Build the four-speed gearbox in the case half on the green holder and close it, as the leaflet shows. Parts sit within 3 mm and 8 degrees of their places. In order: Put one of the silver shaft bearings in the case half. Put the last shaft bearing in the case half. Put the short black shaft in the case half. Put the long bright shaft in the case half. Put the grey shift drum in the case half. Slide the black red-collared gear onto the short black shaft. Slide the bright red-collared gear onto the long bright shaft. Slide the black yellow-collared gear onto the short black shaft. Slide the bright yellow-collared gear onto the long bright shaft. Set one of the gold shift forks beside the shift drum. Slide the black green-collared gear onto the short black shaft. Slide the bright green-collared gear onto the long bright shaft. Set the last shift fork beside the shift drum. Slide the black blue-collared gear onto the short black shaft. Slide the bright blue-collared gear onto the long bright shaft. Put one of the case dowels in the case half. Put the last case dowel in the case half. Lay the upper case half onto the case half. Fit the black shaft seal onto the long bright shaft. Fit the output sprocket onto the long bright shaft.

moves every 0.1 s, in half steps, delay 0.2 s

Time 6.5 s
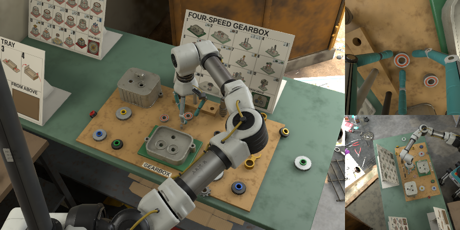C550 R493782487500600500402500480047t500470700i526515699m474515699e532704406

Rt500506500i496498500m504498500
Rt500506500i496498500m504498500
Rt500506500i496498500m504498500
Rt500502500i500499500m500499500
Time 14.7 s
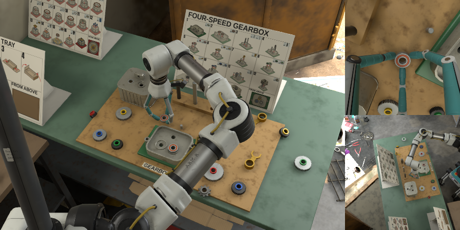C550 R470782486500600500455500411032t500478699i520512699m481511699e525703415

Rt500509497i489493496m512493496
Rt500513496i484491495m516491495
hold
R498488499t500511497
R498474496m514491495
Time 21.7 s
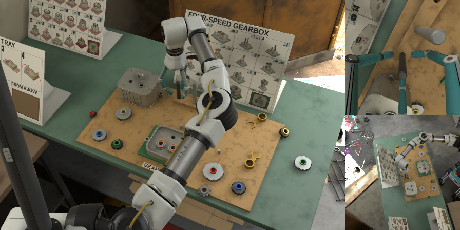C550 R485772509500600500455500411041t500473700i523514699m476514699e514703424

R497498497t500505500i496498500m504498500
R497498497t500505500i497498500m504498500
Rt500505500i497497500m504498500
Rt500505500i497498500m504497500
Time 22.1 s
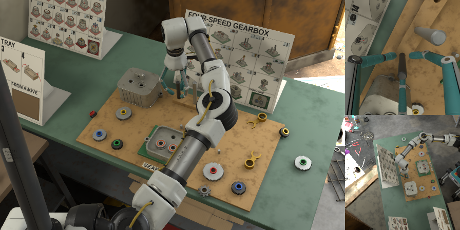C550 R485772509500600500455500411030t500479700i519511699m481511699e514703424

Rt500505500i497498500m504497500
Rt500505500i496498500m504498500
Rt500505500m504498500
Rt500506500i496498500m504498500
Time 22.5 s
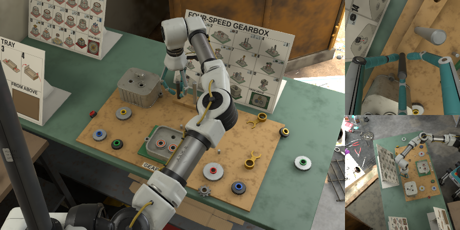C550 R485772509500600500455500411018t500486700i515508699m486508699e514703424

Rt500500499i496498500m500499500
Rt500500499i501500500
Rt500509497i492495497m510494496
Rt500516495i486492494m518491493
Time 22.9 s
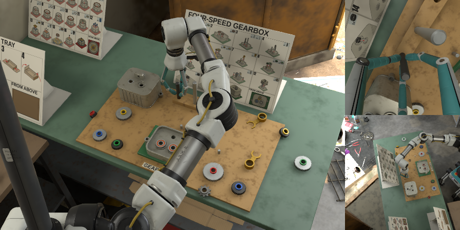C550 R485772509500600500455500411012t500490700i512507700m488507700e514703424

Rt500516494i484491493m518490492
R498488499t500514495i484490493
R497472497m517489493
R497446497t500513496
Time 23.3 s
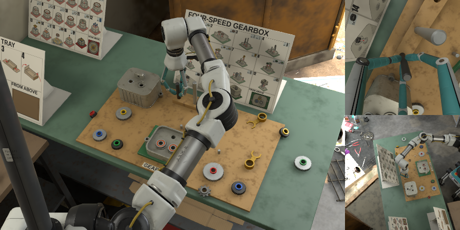C550 R485772509500600500455500411009t500492699i511507699m490507699e514703424

R497416495
R493396484t500514495i482489492m518488492
R488392461t500516494i480488491m520487491
R479406434t500518493i478487490m523485489
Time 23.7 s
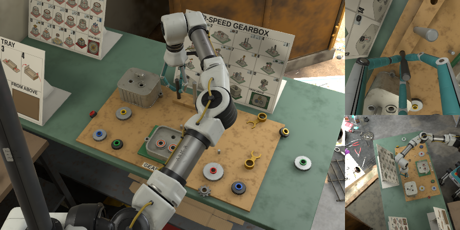C550 R485768509500600500455500411009t500492699i511507699m490507699e513700423

R474434406t500518492i477486489m524485488e545466449
R468464388
R465492375
R462508373
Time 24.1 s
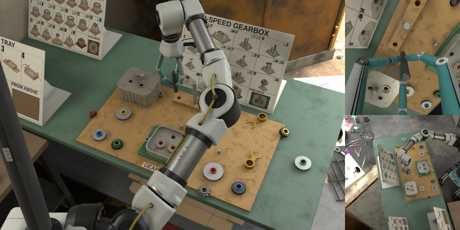C550 R482751500500600500455500411009t500492699i511507699m490507699e516693418

R462518373
R462522373
R462524373e550520445
R464526377e545514446
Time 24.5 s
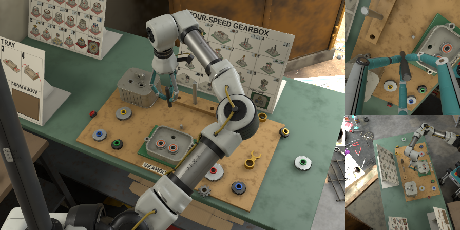C550 R477751480500600501455501411008t500493699i511507699m490507699e527692407

R465526383
R471526403t500517494i476486489
R479530434
R488528464
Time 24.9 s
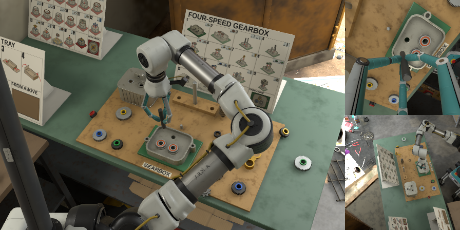C550 R471756460500600501455501411008t500493699i511507699m490507699e535694398

R494518482
hold
hold
R497498497
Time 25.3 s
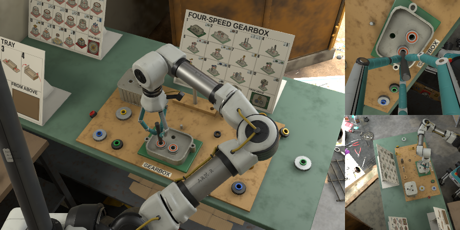C550 R469760451500600500455500411008t500492699i510507699m490507699e537697395

hold
R498498499500498500500
R498496499
R499498502496500502500
R501502506492500504500
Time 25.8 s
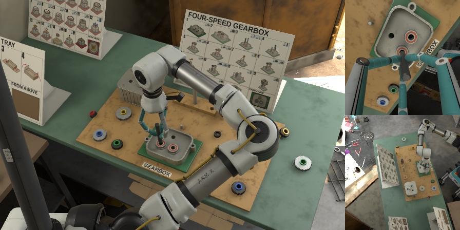C550 R469761451500600500455500411008t500492699i510507699m490507699e537697395

R499508507491500505500
R501514506i476487488
R500516500
R498516499
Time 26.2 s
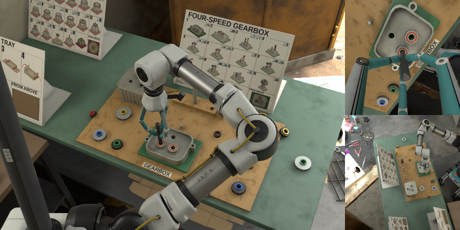C550 R469761452499600497456497410008t500492699i510507699m490507699e537698396

R498518499
R498520499
R497524497
R498524496
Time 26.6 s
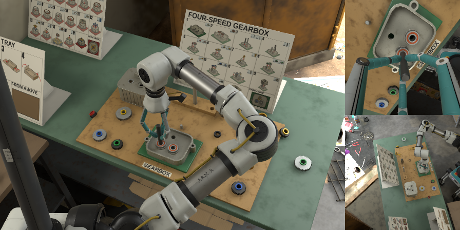C550 R469765452497600495456494411008t500492699i510507699m490507699e537699396

R498520496
hold
hold
hold
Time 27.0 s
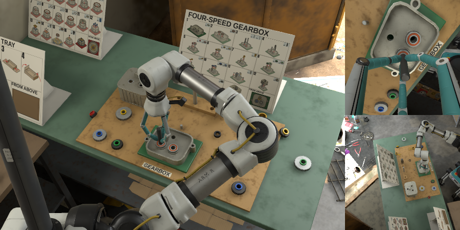C550 R469769452497600495456494411008t500492699i510507699m490507699e538701397

hold
Rt500513495i482490492m519489492
Rt500504499i494496498m507496498
R498494499t500499500i501500500m499500500
R498490499t500499500i501501500m499501500
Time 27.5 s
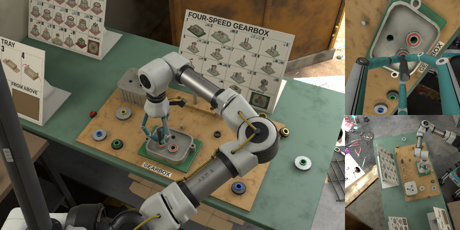C550 R469770452497600495456494411009t500492699i510507699m490507699e538701397

R497478500t500499500i501501500m499501500
R496462499t500498500i501501500m499501500e497486497
R497432497t500493500i505503500m495502500e490476500
R498404499t500490500i508504500m493503500e491466495
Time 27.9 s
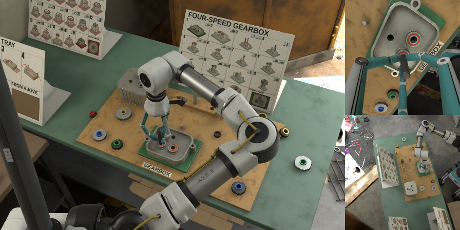C550 R469769452497600495456494411013t500490699i512508699m488508700e538701397

R505386509i506503500m495502500e484460500
R515380523t500495500i502500500
R530396548
R547420572501500498500
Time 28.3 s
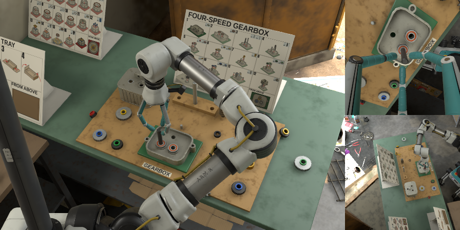C550 R470753453497600495456495411030t500480700i519512699m481511700e536696396

R560450594503500497500
R567474604
R569492608505500497500
R570504610e471502538
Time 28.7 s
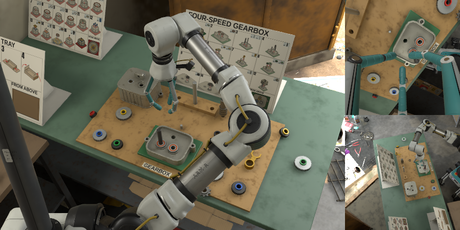C550 R478741466498600495456495411030t500478699i519511699m481511700e532691399

R570510610505500497500e464500543
R570512610507500495500
R567512604
R560514594505500497500
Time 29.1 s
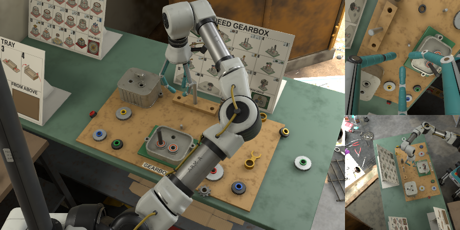C550 R490742484498600497456496410030t500478699i519511699m481511700e527691406

R545522568
R525528542
R510522519
hold
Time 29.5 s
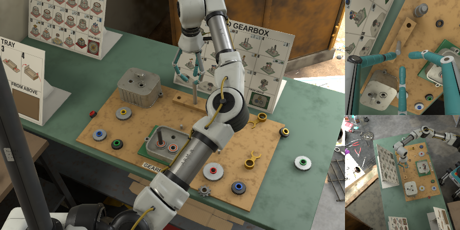C550 R499745499499600498456498410030t500478699i519511699m481511700e520692414

hold
hold
hold
R500512497
R500530497
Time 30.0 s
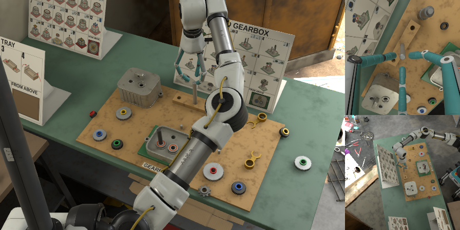C550 R500747501500600499456499410030t500478699i519511699m481511700e519693415

R500554497
R500572497
R498584496
R498584496
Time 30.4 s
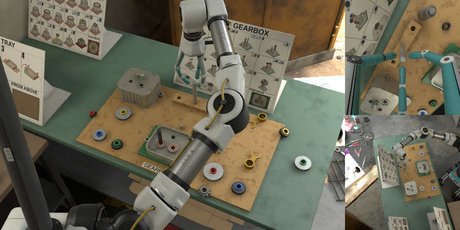C550 R500752501500600499456499410030t500478699i519511699m481511700e521695415

R497574497
R497558497
R498536496
hold
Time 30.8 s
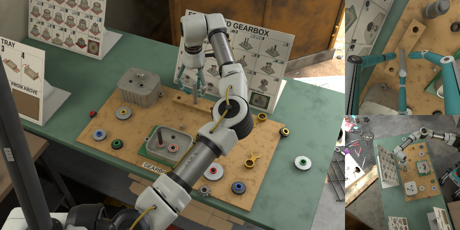C550 R500766501500600499456499410030t500478699i519511699m481511700e524701415

hold
hold
hold
Rt500505500i496498500m505497500
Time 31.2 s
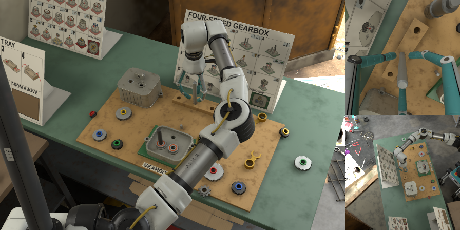C550 R501771501500600499456499410030t500478699i519511699m481511700e525703415

hold
Rt500505500i496498500m505497500
R497498500t500505500i496498500m505497500
Rt500505500m505497500
Rt500505500i496498500m505497500
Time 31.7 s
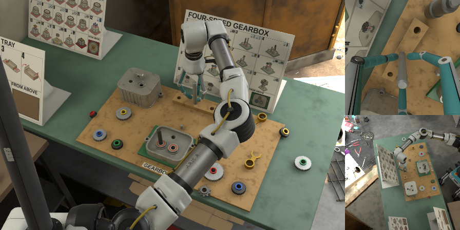C550 R501771501500600499456499410019t500484699i515508699m487508700e525703414

R497496497t500505500i496498500m505497499
Rt500500499i496498500m501499499
Rt500507497i492495497m510494496
Rt500514495i484491493m518489492
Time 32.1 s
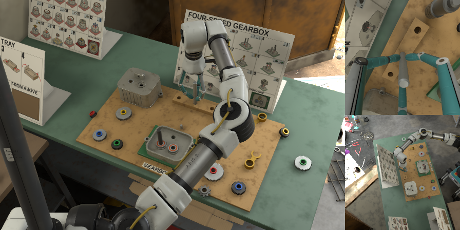C550 R500771501500600499456499410012t500488700i512507700m490506700e525703415

Rt500515495i484491493m519489492
Rt500513495
R498488499i485490493
R498472499
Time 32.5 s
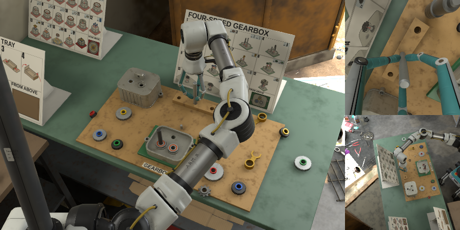C550 R500771501500600499456499410009t500490699i510507699m491505700e525703415

R498446496t500512496e489478501
R496420492
R489402478t500513495i483490492m519489491
R480398455t500515494i481488491m521487490
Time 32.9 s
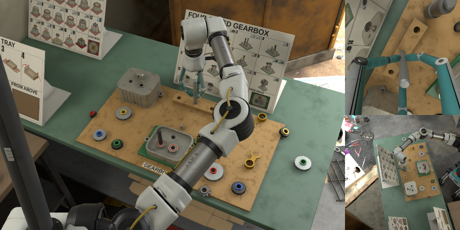C550 R501766501500600499456499410009t500490699i510506699m491505700e524702415

R470414429t500517493i478487489m524486488
R464436405t500518493i477487489m525485488
R457464389
R455486382e551504435
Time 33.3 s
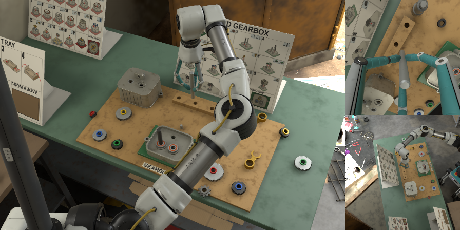C550 R497751494500600500456500410008t500490698i510506699m491505700e525695411

R453500378e549512437
R453508378e545514439
R453512378e544520440
R451514380e539518444
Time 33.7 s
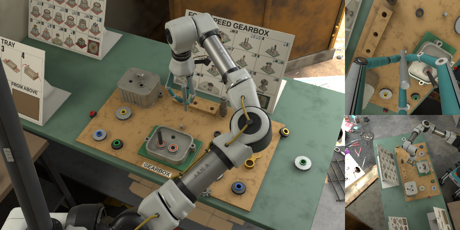C550 R490749475500600500456500410008t500490698i510506699m491505700e533695400

R452518382
R455526391
R465534414
R476538444
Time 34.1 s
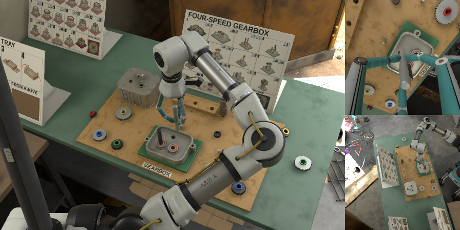C550 R483752455500600501456501410008t500490698i510506699m491505700e540697390

R487534471
hold
hold
hold
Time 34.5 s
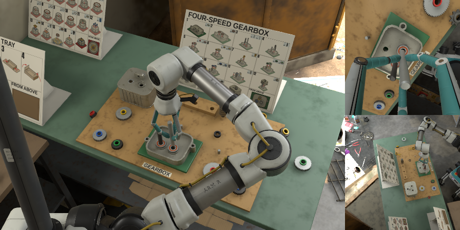C550 R480758446500600500456500410008t500490698i510506699m491505700e543701386

hold
Rt500517494i477486489
R497498497
R498502499497500503500
R497508500495500503500
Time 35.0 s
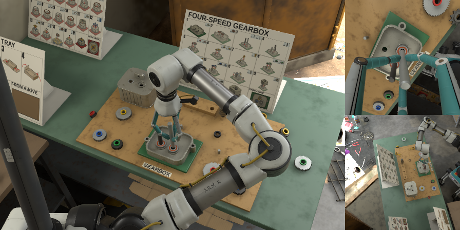C550 R480759446500600499456499410008t500490698i510506699m491505700e543701386

R499514502
R497516500
R498516499
R498516499
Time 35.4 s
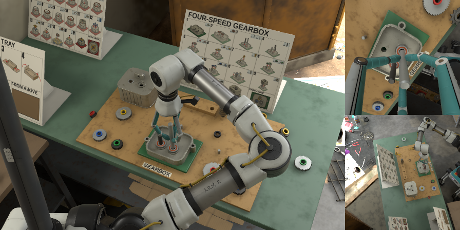C550 R480761446498600497456497410008t500490699i510506699m491505700e543702386

R498520499
R497522497
R497522497
R497520497
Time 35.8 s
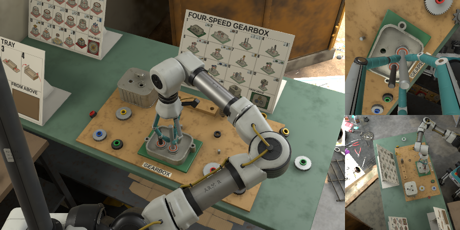C550 R480764446498600497456496410008t500490699i510506699m491505700e544703386

R497514497
hold
hold
hold
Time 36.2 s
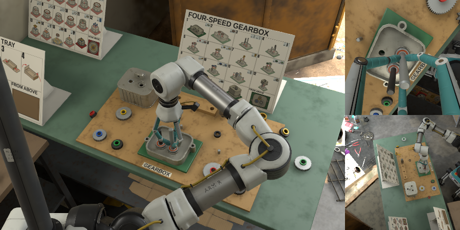C550 R479768446498600497456496410008t500490699i510506699m491505700e544705386

Rt500508498i488493495m513492495
R498496499t500501500i500500501m500500501
Rt500499500i501501500m499501500
R498492499t500499500i501501500m499501500
R498480499t500498499i501501499m499501499
R498460499t500498499i502501499m498501499e497486497
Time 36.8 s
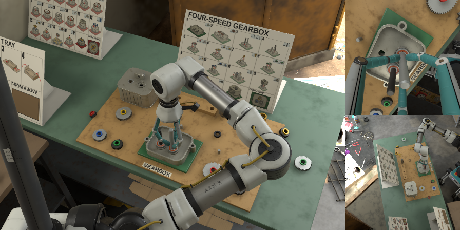C550 R479768446498600497456496410012t500488699i512507700m489506700e544705386

R497428497t500491500i507504500m492505499e493474499
R500398500t500487501i510505500m489506500e489464501
R511380509e486462504
R527380524e485462506
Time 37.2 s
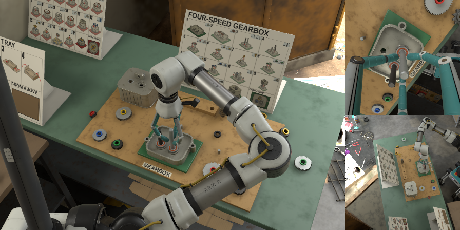C550 R480763446498600497456497410019t500484698i514509699m487508699e544703386

R553406546
R576438565
R592474581501500498500
R598500586
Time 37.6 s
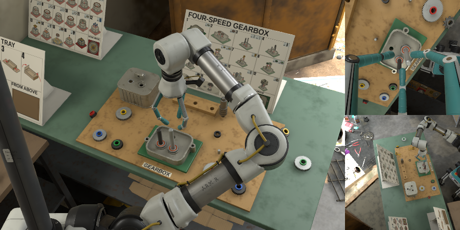C550 R485743451498600497456496410039t500474699i522513699m478513700e541696387

R601516588503500497500
R602524587504500495500
R602528587e487506528
R601530585505500497500e485504531
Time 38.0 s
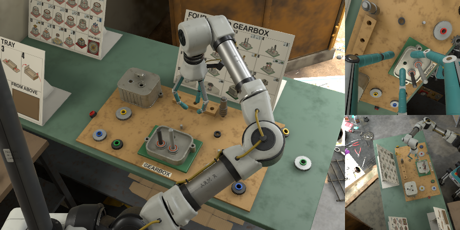C550 R501743466498600497456496410039t500474699i522513699m478513700e540697390

R598530586
R591530578
R567534560
R542536537
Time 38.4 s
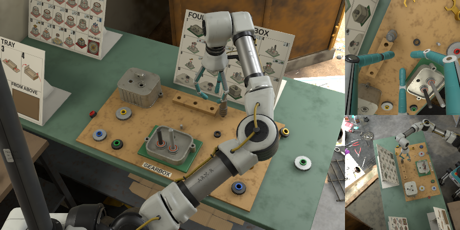C550 R516748479499600498456498410039t500474699i522513699m478513700e537697396

R520526517
R506512505503500497500
hold
hold
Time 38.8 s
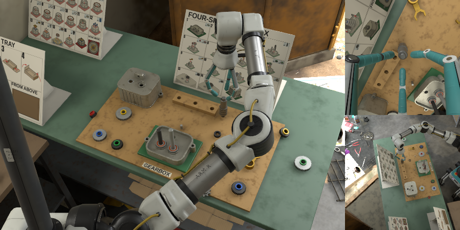C550 R526754488499600499456499410039t500474699i522513699m478513700e535699400

hold
R498510496
R498524493
R498544493
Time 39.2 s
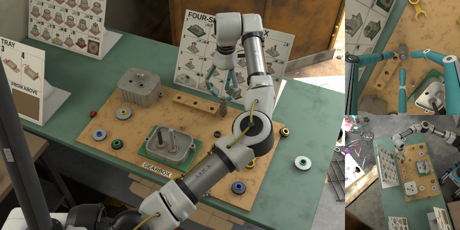C550 R526754488500600499456499410039t500474699i522513699m478513700e535699400

R498556493
R498556496
R497546497
R497528497
